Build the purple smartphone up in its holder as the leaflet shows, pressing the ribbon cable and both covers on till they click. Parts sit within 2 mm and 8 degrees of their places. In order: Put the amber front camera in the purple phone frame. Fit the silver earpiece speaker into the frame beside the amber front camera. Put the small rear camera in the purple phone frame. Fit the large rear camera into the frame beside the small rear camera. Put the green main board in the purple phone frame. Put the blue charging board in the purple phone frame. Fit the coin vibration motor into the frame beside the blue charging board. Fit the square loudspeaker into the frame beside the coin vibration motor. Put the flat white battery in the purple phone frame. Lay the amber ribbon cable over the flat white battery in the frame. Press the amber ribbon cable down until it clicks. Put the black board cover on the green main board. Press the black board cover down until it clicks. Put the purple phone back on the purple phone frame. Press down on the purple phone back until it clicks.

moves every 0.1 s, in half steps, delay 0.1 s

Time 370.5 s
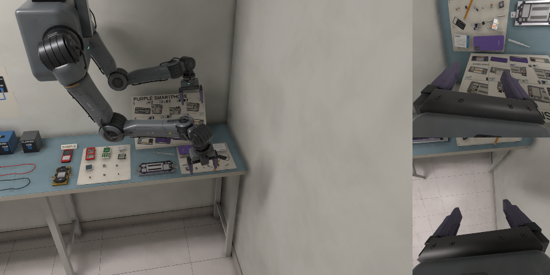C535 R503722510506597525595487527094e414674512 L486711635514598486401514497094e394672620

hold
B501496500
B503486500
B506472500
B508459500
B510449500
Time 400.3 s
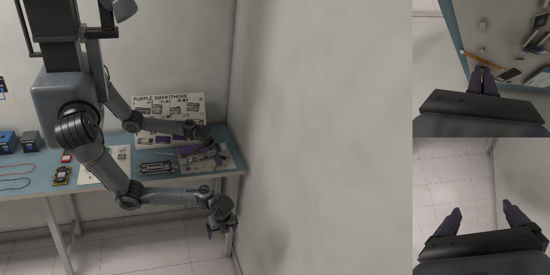C535 R524767464506597525595487527094e435719466 L526774584544590502497500600009e413716591

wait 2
L500490500
L498478499
L488466499499500502500
L477462500499498504500
L454474501500498507500
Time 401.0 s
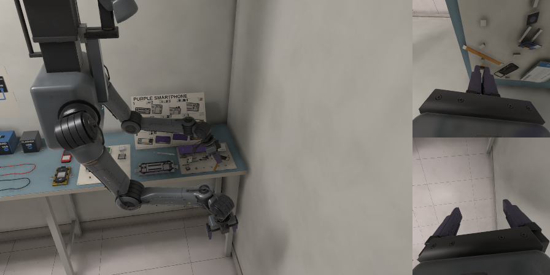C535 R524767464506597525595487527094e435719466 L524767584543590501496500600009e411717590

L432488501499496512500
L407498500496494515500
L393502499498492516500
L384504500497492518500
L384502500497492518500
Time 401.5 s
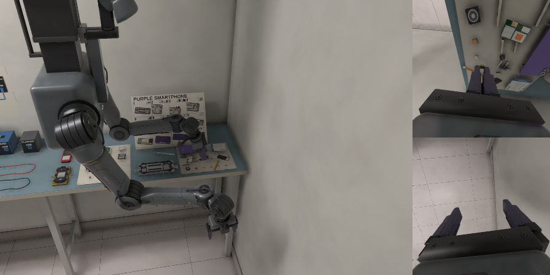C535 R524767464505597525595487527094e435719466 L498766584531595501491502600009e394724580

L384504500498492519500
L384504500498492519500
L386502499498492519500
L391502498500492517500
L410506500499494514500
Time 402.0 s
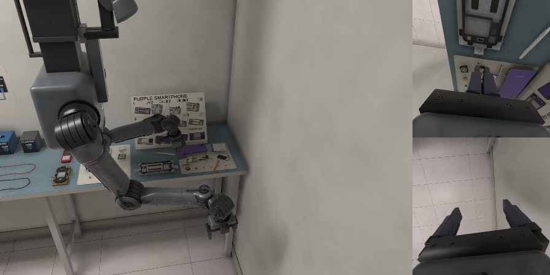C535 R524767463505597525595487527094e435719466 L467766584515599502483501599009e374725564

L432512501499494512500
L458520499500496507500
L478528499501498506500
L492522501500500503500
L497512500
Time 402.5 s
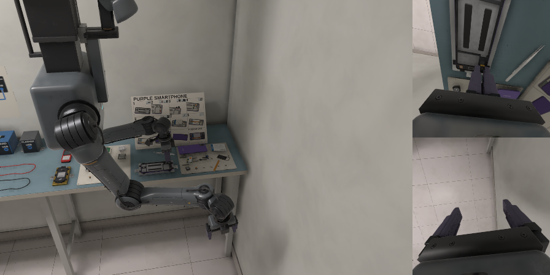C535 R524767464506597525595487527094e435719466 L456771585509600502480500598009e366725564

L500506500
hold
hold
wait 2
L501504498
L501508498499500502500
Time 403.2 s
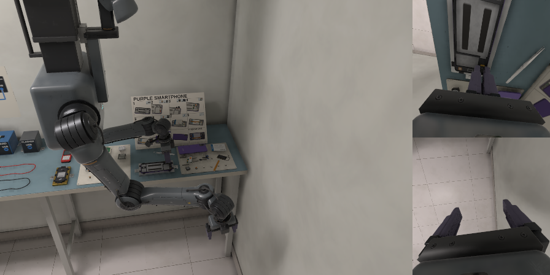C535 R524767464506597525595487527094e435719466 L456773585509600502480500598009e366725564

hold
L500502500
L500502500
L500504500
hold
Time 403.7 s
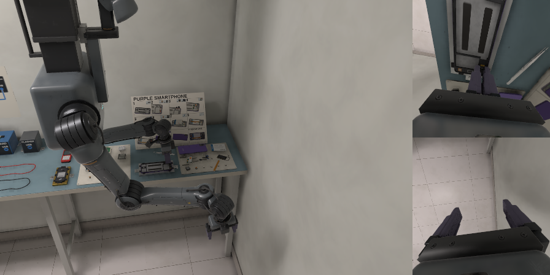C535 R524767464506597525595487527094e435719466 L456774584508600501480500598009e367725565

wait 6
L502500501500500500507
hold
hold
hold
hold
hold
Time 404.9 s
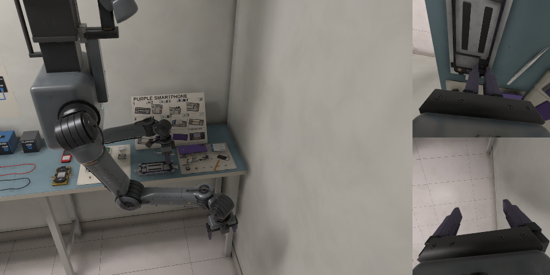C535 R524767464506597525595487527094e435719466 L456774585508600501480500598016e367725565

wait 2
L500488500
L503476500500500500505
L516470502502498497500
L531468509504494495500
L552476517504488491500
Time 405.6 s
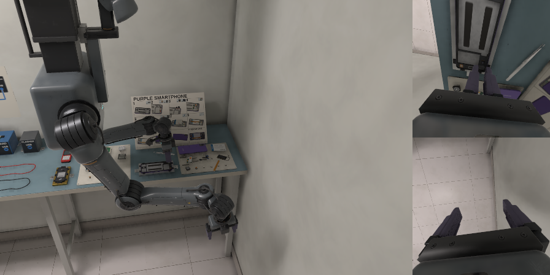C535 R524767463506597525595487527094e435719466 L459768585509600503479499598016e370725564

L574490521507484488500
L594498529509482482500
L607498531509480479500
L609498532509478479500
L604498529506480479500
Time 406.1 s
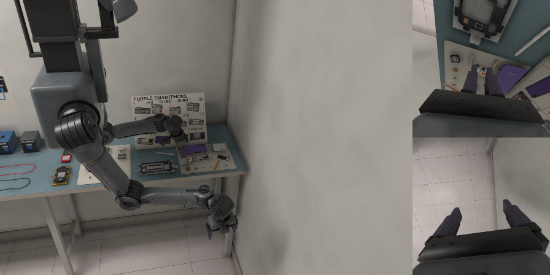C535 R524767464506597525595487527094e435719466 L483766592523597512462497593021e384725586

L586504525505484481500
L565510520504488485500
L539520512502492491500e525484539
L520526503500496493500e512488527
L509522502
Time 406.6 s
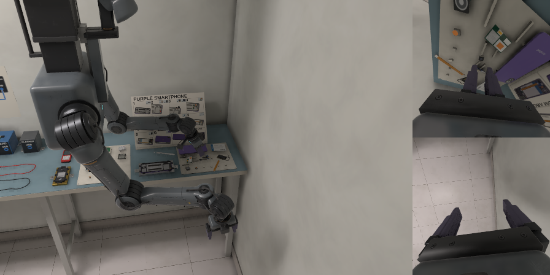C535 R524767464506597525595487527094e435719466 L501769597533592519451499587021e394720599

L501514498
hold
hold
hold
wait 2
L500506500
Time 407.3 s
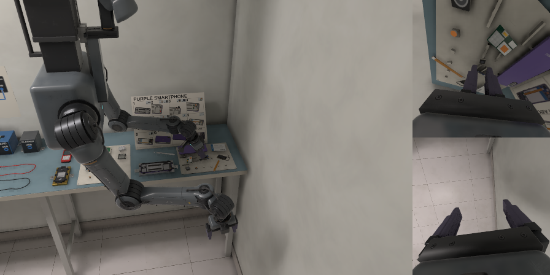C535 R524767464506597525595487527094e435719466 L502772597534592519451500587021e394720599

L500514500499500502500
L500518500
L500518500
L499512502502500501500
L500506500
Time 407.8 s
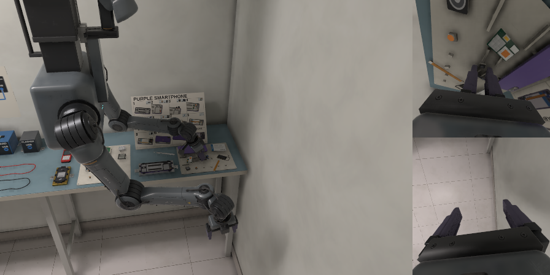C535 R524767464506597525595487527094e435719466 L502776597533592519451500587021e394720600

L500504500
hold
hold
L500500500500500500489
hold
hold
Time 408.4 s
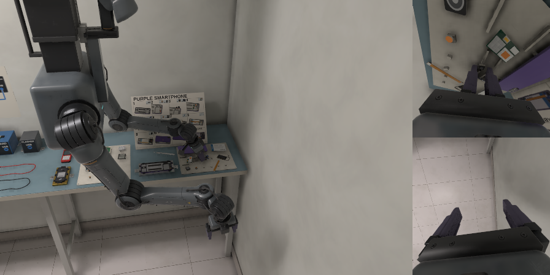C535 R524767464506597525595487527094e435719466 L502776597533592519451499587021e395720600

hold
hold
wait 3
L500488500
L498476499
L494462498499502502500
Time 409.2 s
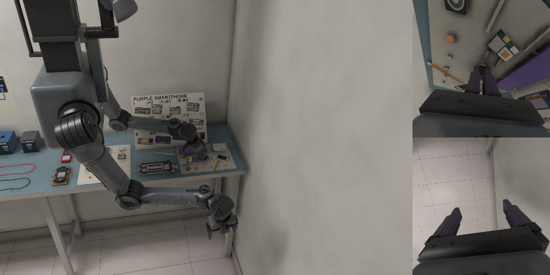C535 R524767464506597525595487527094e435719466 L502774597533592519451499587012e394720599

L484454495
L464464491498506506500
L442484484497512510500
L419496474496518515500
L400500469495522516500
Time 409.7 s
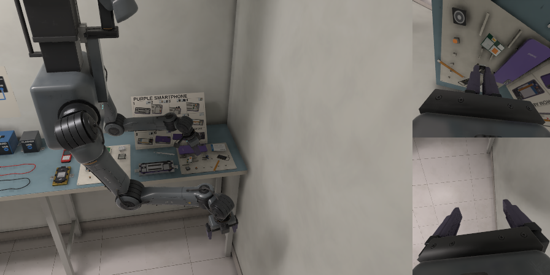C535 R524767464506597525595487527094e435719466 L491766594529594515457499590012e385724589

L393502469494522518500
L395504470494522518500
L409506474495520514500
L429510478494516511500
L455520486497510508500
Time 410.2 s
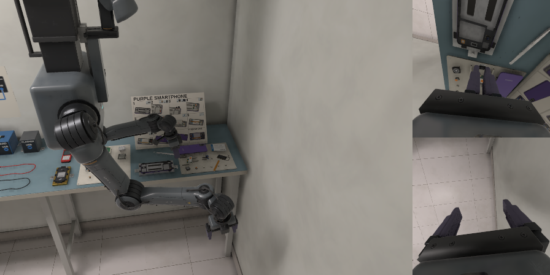C535 R524767463505597525595487527094e435719466 L464767587518598505477499597012e369725567

L480526493499504504500
L491522498
L498512499
L500506500
hold
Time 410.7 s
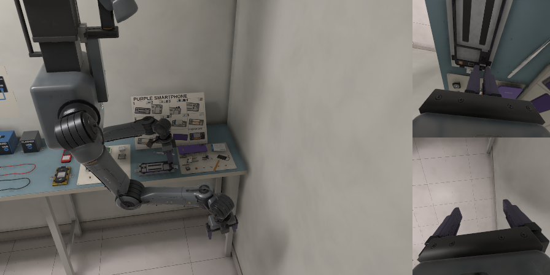C535 R524767464506597525595487527094e435719466 L460772585515599504480499598012e366725569

hold
hold
hold
L501504498500500497500
L501506498
L498506499500500497500
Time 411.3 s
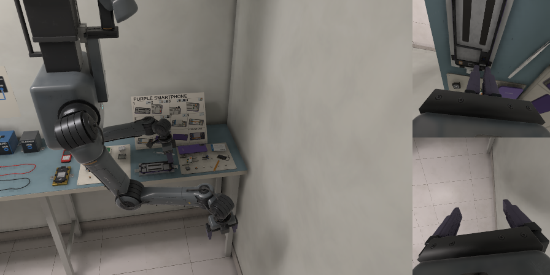C535 R524767463506597525595487527094e435719466 L460772585516599504480500598012e365725570

hold
L500502500
L500502503
L502502504
hold
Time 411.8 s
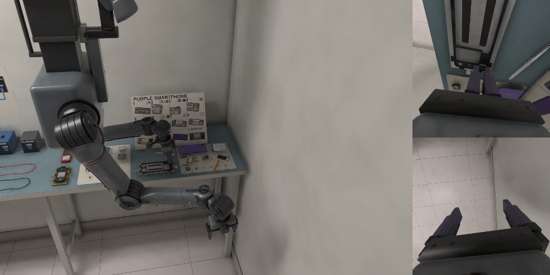C535 R524767464506597525595487527094e435719466 L460773585517599504480500598012e364725571

hold
hold
hold
hold
hold
L500500500500500500507
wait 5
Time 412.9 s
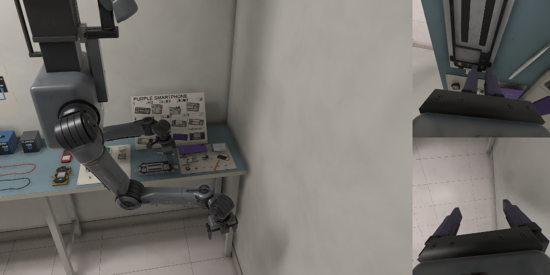C535 R524767464506597525595487527094e435719466 L460773586517599503480500598019e364725571

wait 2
L501488498
L503480500
L502486501
Le493500500
Le486500509
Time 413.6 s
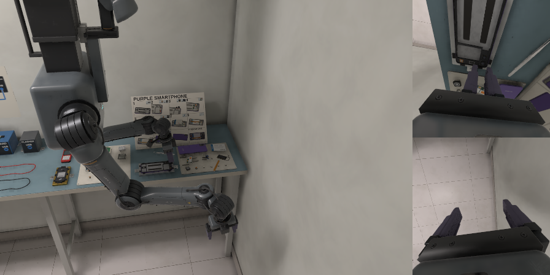C535 R524767463506597525595487527094e435719466 L460770586517598503480500598019e365725568

L498500499e485498514
Le485498516
Le490498517
Le492500517
Le494500518
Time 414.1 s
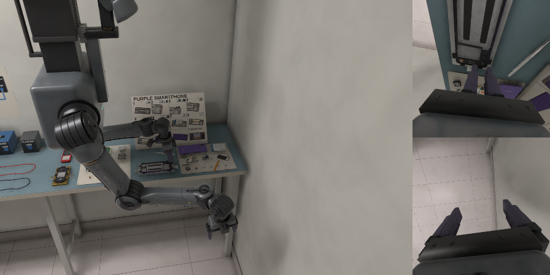C535 R524767464506597525595487527094e435719466 L460770585517599503480500598019e362724572

Le497500520
Le501500518
Le504500518
L500500500500498500518e508500519
L503490502497492500500e513502512
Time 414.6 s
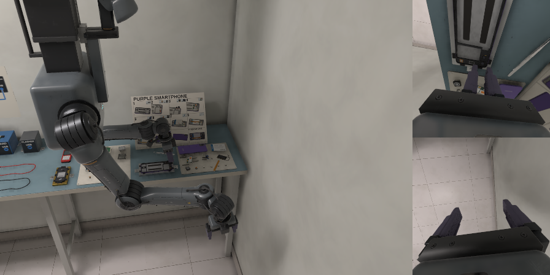C535 R524767464506597525595487527094e435719466 L460771585517599503480500598019e362724577

L512476504493484500500e520504503
L522476507486468499500
L533486510480454500500
L537496511476444502500
L539500512474440505500
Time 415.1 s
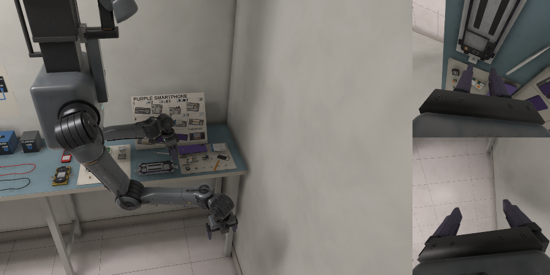C535 R524767463506597525595487527094e435719466 L466766587517598495453512587037e372726571

L540500513472438507500
L542498514474438508500
L542500514474440511500
L542500514473440512500
L539500512476442512500
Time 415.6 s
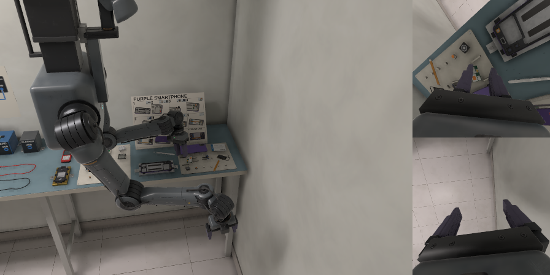C535 R524767464506597525595487527094e435719466 L477766591516596479412524540037e392724566

L534502511478450513500
L524512508483464510500
L515522504491478506500
L504524501496490502500
L502518501
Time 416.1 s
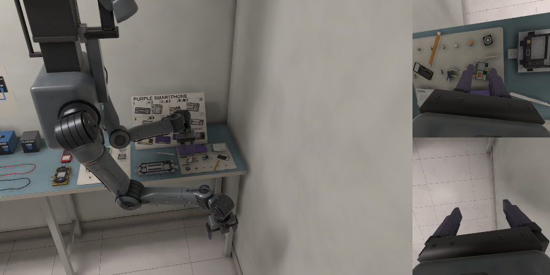C535 R524767464506597525595487527094e435719466 L484770593517594470402519503037e402721564

hold
L502502501502500501500
hold
hold
hold
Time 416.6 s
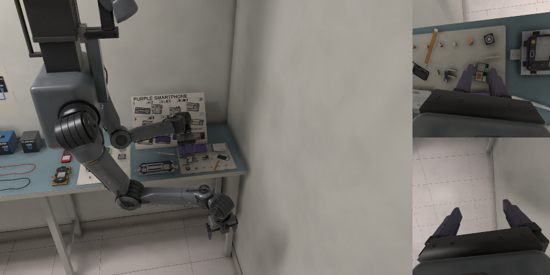C535 R524767464506597525595487527094e435719466 L484771593517594470402518502037e403721564

Le502500507
hold
Le508498513
Le510498520
Le510498520
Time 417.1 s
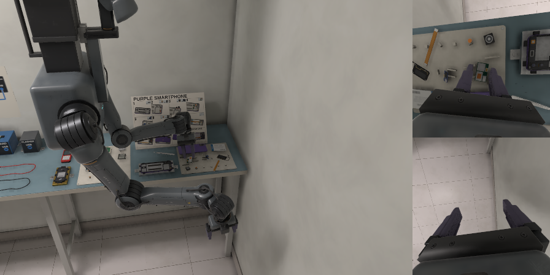C535 R524767463506597525595487527094e435719466 L484771593517594470402519502037e404721567

L500502500
L500508500497502500500
L500514500494502501500
L500518500
L500516500
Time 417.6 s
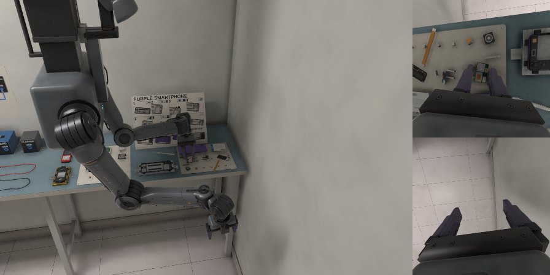C535 R524767464506597525595487527094e435719466 L484774593516593468402518503037e407720566

L500510497e512494497
L500506500e510496503
L500502503500500500500
hold
hold
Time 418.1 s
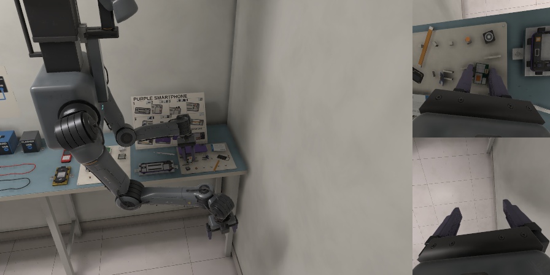C535 R524767464506597525595487527094e435719466 L484776593516593468402518503037e409719566

L500500500500500500488
hold
hold
hold
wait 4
L500488500
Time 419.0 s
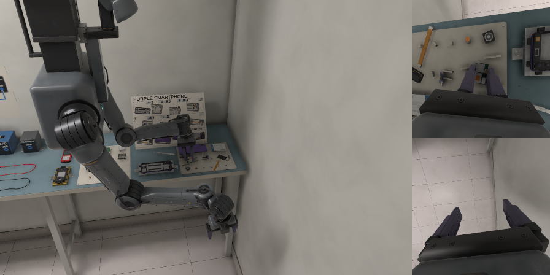C535 R524767464506597525595487527094e435719466 L484776593517593468402518503028e409719566

L498474499
L492462497499498502500e468514529
L483456490499496504500e457516533
L461468475501492508500e440518530
L442486461502486511500e425518516
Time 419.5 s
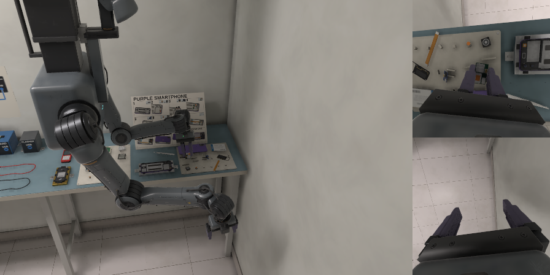C535 R524767464506597525595487527094e435719466 L480766590514594469401515499028e398723574

L420498447502482514500
L409502441505480516500e401512521
L416504449505480516500e411504515
L433506456503484512500e433500512
L456516472501490508500
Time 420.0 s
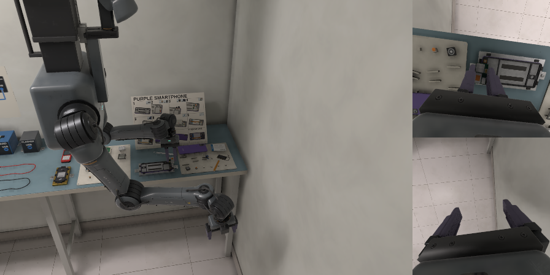C535 R524767464505597525595488527094e435719466 L458767576507597475402502482028e375726578

L476526485501494506500
L490522493
L497514498
hold
hold
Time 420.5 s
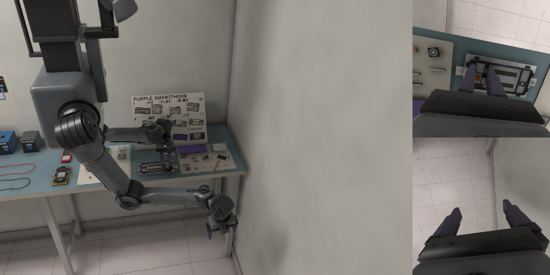C535 R524767464506597525595487527094e435719466 L455771574505597475402500480028e372726575

L502500501
hold
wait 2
L500502500503500492500
L500506500506500485500
L498506499506500489500
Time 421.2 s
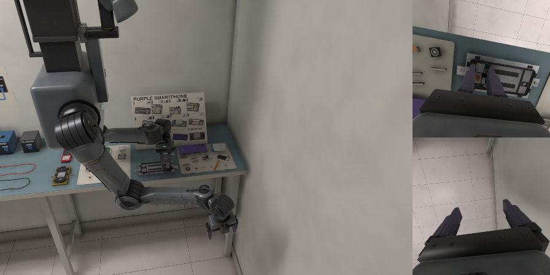C535 R524767464506597525595487527094e435719466 L455772574510597478402506480028e370725571

hold
L500502503
hold
L500502497
L500500497
